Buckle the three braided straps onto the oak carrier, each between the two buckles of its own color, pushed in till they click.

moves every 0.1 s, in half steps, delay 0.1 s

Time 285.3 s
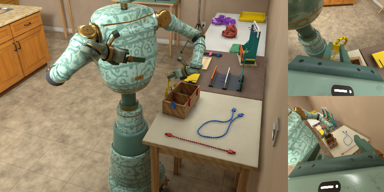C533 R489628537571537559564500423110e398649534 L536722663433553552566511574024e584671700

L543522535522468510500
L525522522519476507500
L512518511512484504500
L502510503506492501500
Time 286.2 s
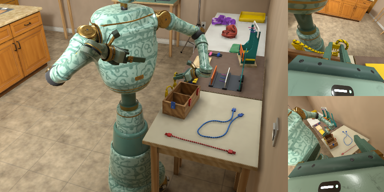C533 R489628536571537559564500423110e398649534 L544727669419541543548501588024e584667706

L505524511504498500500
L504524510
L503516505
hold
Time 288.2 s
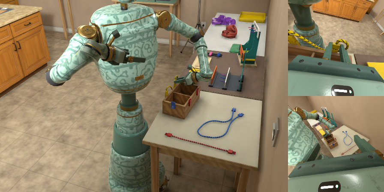C533 R489628536571537559564500423110e398649534 L545735670419540543547499588024e582671705

L498518501
L497520502
L497516502
L498518501
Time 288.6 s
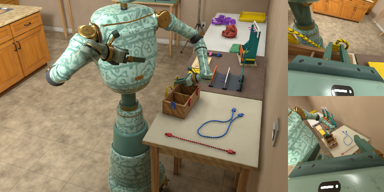C533 R489628536571537559564500423110e398649534 L545737670419538544547499588024e581673704

hold
hold
L498514504497500495500
hold
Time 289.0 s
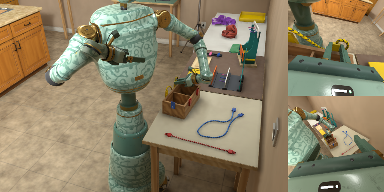C533 R489628536571537559564500423110e398649534 L545737670418537544547499588024e581673703

hold
L498506501
L498500501
L497498502
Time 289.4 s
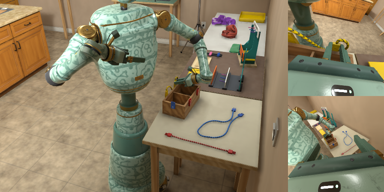C533 R489629536571537559564500423110e398649534 L545737670419539544547499588024e581673703

hold
hold
L498498501500500500518
hold
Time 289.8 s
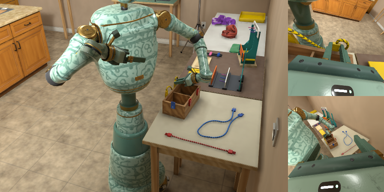C533 R489628536571537559564500423110e398649534 L545737670419540543547499588024e581672704

hold
hold
L504498500
L520486487498500497500
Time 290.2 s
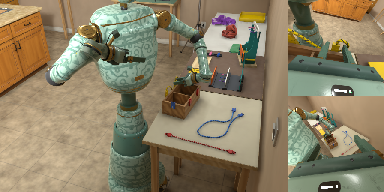C533 R489628536571537559564500423110e398649534 L545737671419540543547499588042e581672704

L541474475496500490500
L561464455493498481500
L574462442489498474500
L576466433488498470500e518482479
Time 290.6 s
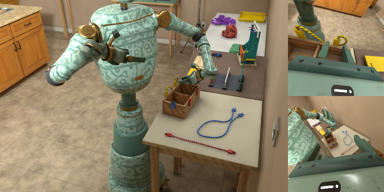C533 R489628536571537559564500423110e398649534 L555731664423549541546498589042e584668703

L574476430486498466500e513492475
L569484429485496465500e511498472
L565492431485498465500e509500473
L561496431485498465500e505506471
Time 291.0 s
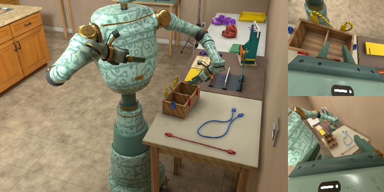C533 R489628536571537559564500423110e398649534 L570727649437570534544496590042e588666698

L559500432485498465500
L556504434484496463500
L554508435484496463500
L551510435484496463500
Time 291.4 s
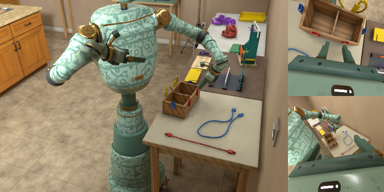C533 R489628536571537559564500423110e398649534 L582727635457587524541495591042e589667691

L550512436486498462500e493524469
L550514436486498462500e489530467
L548516437485498465500
L548518437484498463500
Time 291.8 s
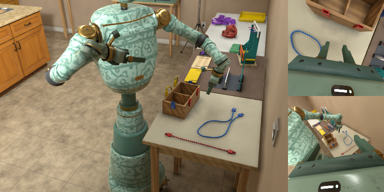C533 R489628536571537559564500423110e398649534 L593730622480597514538494592042e588671685

L544520439484498463500
L544522439484498463500
L543524440484498463500
L543526440484498463500
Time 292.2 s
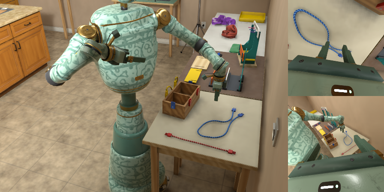C533 R489628536571538559564500423110e398649534 L603734609505600504535495593042e585677678

L541528441484498460500
L539530442484498460500
L538532443483498461500
L537536446484498463500
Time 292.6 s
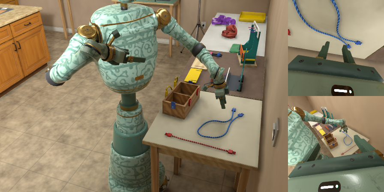C533 R489628536571538559564500423110e398649534 L611739597531595494532496595042e581682671

L536540449484498463500
L535548450484498463500
L532552456485498465500
L520552468488500470500
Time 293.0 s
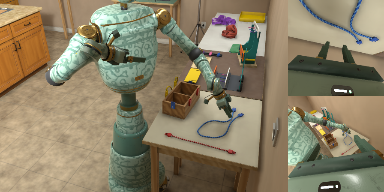C533 R489628536571538559564500423110e398649534 L619748586554583485529499596042e576686664

L510544482491502478500
L503526493
L500512500
hold
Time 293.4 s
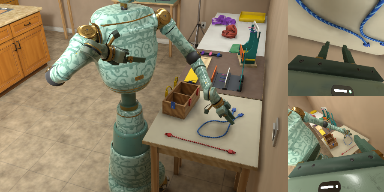C533 R489628536571537559564500423110e398649534 L622755582564575481529500596042e571689658

hold
hold
hold
B501499497
B506495491
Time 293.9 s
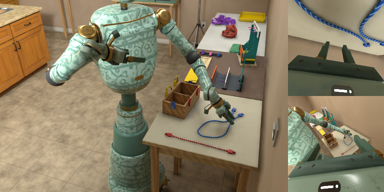C533 R489628536571537559564500423110e398649534 L622756582564575480529500596042e571689659

B512491483
L498500497 B518486475
B521483468
B524480464
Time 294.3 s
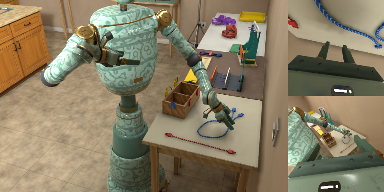C533 R483628529574538555560500420110e393649531 L618756567562575477535500594042e571689649

B524481465
B522483468
B518485473
B513489481
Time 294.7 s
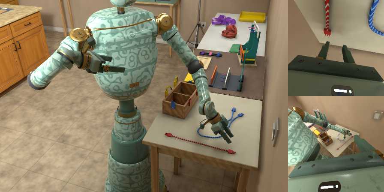C533 R470629515580537548551500414110e381649527 L608756540560575471544500590042e570689626

B507495491
hold
hold
hold
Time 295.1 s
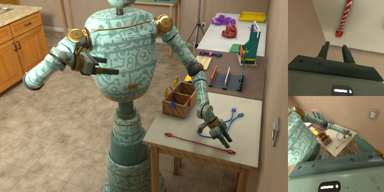C533 R467628512581537546549500413110e377649526 L605756534559575470546500589042e569689618

hold
hold
hold
hold
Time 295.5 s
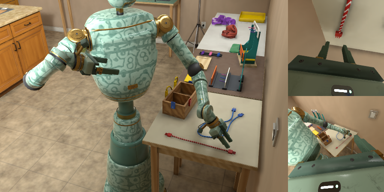C533 R466629512581537546549500413110e377649525 L605756534559575470546500589042e569689618

hold
hold
hold
L506518500500496500495
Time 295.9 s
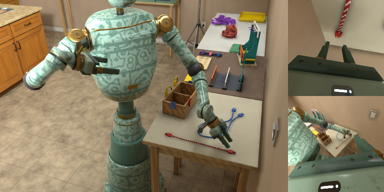C533 R467628512581537546549500413110e377649526 L605756534559575470546500589042e569689618

L511538501499494499500
L511548498499494499500
L511544498
L507532496
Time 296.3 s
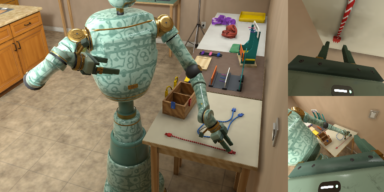C533 R467628512581538546549500413110e377649526 L608763534561574472542500591037e566689614

L504522499
L503510500
hold
L500500500
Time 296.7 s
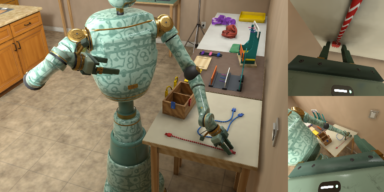C533 R467628512581537546549500413110e377649526 L609767533561574471542500591037e563689610

L500500500500500500463
hold
hold
hold
L499496501
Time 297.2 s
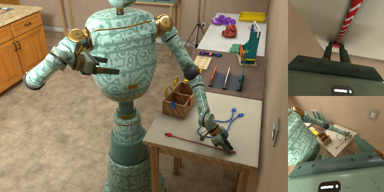C533 R467628512581537546549500413110e377649526 L609767533561574471542500591024e563689609

L499486501
L500472500
L501454501
L501448501
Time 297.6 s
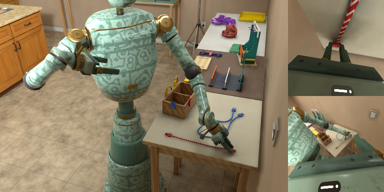C533 R467628512581537546549500413110e377649526 L609764533561574471542500591024e564689611

L501462501
L500484500
hold
hold
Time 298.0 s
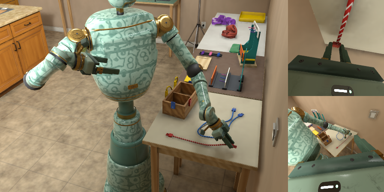C533 R467628512581537546549500413110e377649526 L609757533561574471542500591024e567689615

L494478511505500509500e521490514
L486456523508500517500
L478444544513502526500
L467446562517502533500
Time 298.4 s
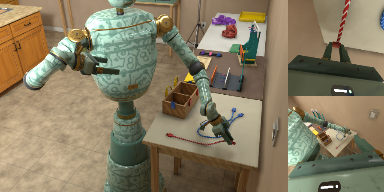C533 R467628512581537546549500413110e377649525 L607752536555580474543500590024e571688618

L461450573520502536500
L458454579519502536500
L457460580519500536500e533478551
L455462584520500536500
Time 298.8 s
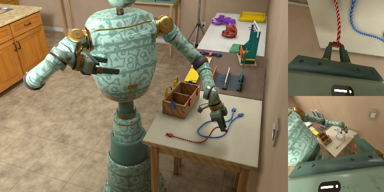C533 R467628512581537546549500413110e377649526 L598741551533593484544500590024e578685631

L453466586520502536500
L452466587521502538500
L452470587521502538500
L452472587521502538500
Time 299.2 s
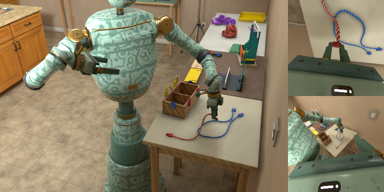C533 R467628512581537546549500413110e377649525 L589734569509600496545499589024e584680641

L453474586519502539500
L452474587519502539500
L453476586520500536500
L453478586520500536500
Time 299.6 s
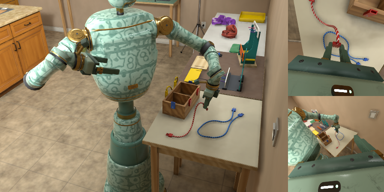C533 R467628512581537546549500413110e377649525 L579729586483598509547500588024e590671652

L452482587520502536500
L452484584518502538500e505468541
L454488583519502539500
L457494580519502539500
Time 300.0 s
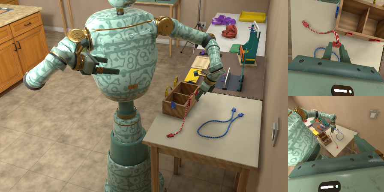C533 R467628512581537546549500413110e377649525 L569725603459589521547500588024e592663661

L458502576520502536500
L461508570518502535500
L472514550514502528500
L484520530510502520500
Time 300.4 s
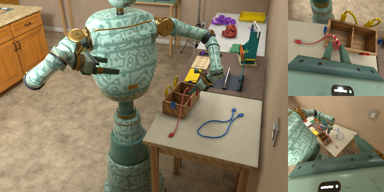C533 R467628512581537546549500413110e377649526 L561726618439573533548501588024e592658667

L491516514507500510500
L497506506
hold
hold
hold
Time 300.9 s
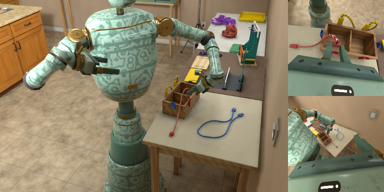C533 R467628512581537546549500413110e377649526 L560728621435567535548501587024e591661667

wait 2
L508508500
L515516502501500501500
L518520502
L517520501
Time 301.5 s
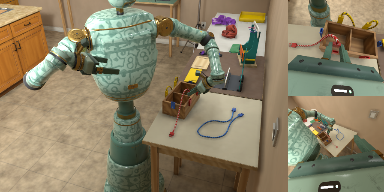C533 R467628512581537546549500413110e377649526 L561730621434567535548501588024e591662666

L511518501
L506512500
L503506500
L501502501
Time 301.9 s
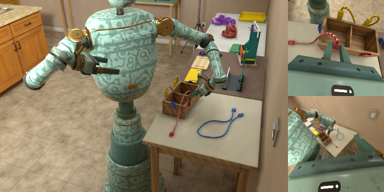C533 R467628512581537546549500413110e377649526 L564734621434567536548501588024e590664665

hold
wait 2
L500502500
L500504500501498499500
L500508503
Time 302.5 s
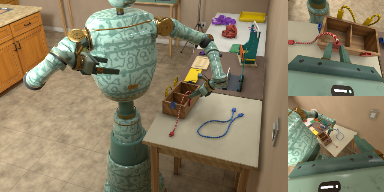C533 R467628512581537546549500413110e377649526 L564734621435567536548501588024e590665665

L500508503
L499510501
L500510500
L499510501
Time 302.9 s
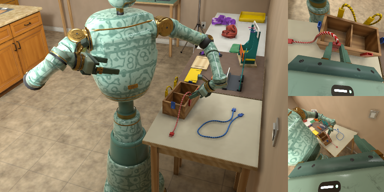C533 R467628512581537546549500413110e377649526 L564736621435567535548500588024e590666665

hold
hold
hold
L499506501
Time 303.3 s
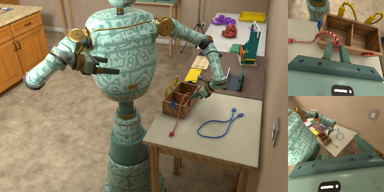C533 R467628512581537546549500413110e377649526 L564737621435567535548500588024e589666664

L499514501
L499516501
L500518503e490518501
L500518503
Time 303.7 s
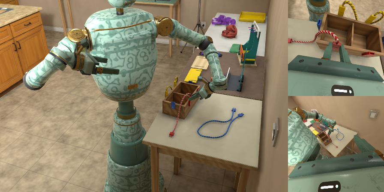C533 R466628512581537546549500413110e377649526 L564738621434566536548500588024e589668664

L500514503
hold
hold
hold
L500506503
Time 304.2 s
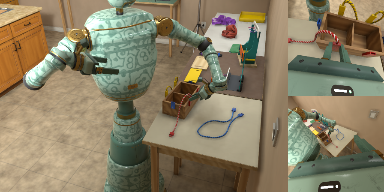C533 R466628512581537546549500413110e377649526 L564739621434566536548500588024e588669663

L500498503
hold
hold
hold
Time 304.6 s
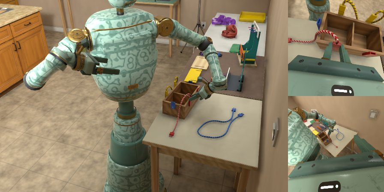C533 R467628512581537546549500413110e377649526 L564739621434567535548500588024e588669664

L499496501500500500518
hold
hold
L500500500
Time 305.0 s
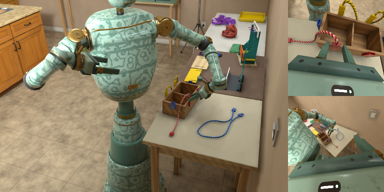C533 R467628512581537546549500413110e377649525 L564738621435567535547500588042e588668664

L503498497
L515484484
L527470464500498500500
L513470440501492499500
L487482423501484499500
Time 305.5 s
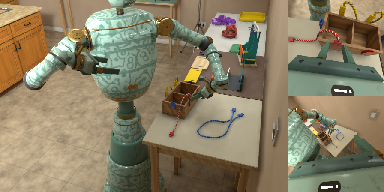C533 R467628512581537546549500413110e377649526 L567735617434567535547500588042e590668662

L472494428500472497500
L469504445500464497500
L468510459500460497500
L468512464499458496500e486514523
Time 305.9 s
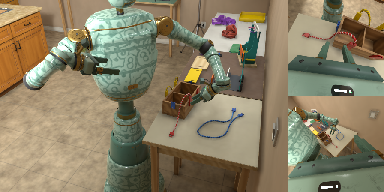C533 R467628512581537546549500413110e377649525 L563734603430568524531498595042e589671657

L469514469499458496500
L470514470500458497500
L472516472502460496500
L472516472500460494500
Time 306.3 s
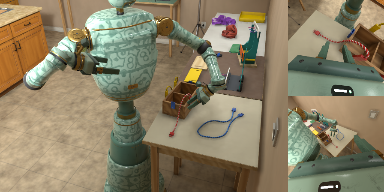C533 R467628512581537546549500413110e377649526 L557736596428570503502497600042e586673661

L470516473499458496500
L471516475499458496500
L473518476500458497500
L473518476500458497500
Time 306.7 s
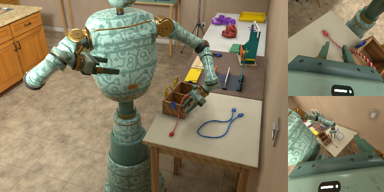C533 R467628512581537546549500413110e377649526 L551740590432572484473497596042e584674667

L473518479500458497500e476516527
L474520478500460494500e473520527
L473522479500460494500
L474522478502458496500
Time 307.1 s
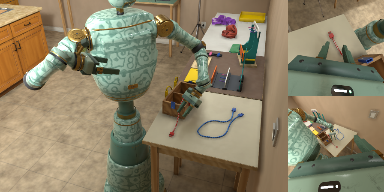C533 R467628512581537546549500413110e377649526 L545744585442574466446497584042e579677672

L473522479500458497500
L474524480500460497500
L475528482502460496500
L477532480502460496500e418554517
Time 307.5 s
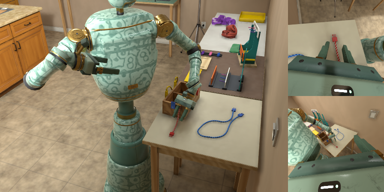C533 R467628512581537546549500413110e377649525 L540749581456575451424498565042e572683675

L482530484500468494500e417550513
L489526491500478497500e430540509
L496518496501488499500
L500508500
